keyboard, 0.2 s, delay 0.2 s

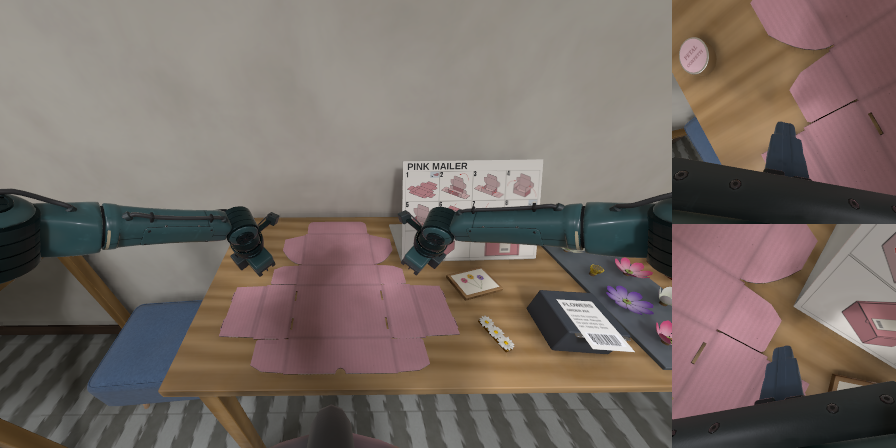R 211 494 479, 2 92 39, 70 -29 66, 0. L -203 498 473, -5 94 34, 71 28 -65, 0. Base. Camera 559, 0 60 80, 100 0 0

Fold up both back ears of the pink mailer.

R> d1 k7 e13 j4 L> d1 k6 q13 l4
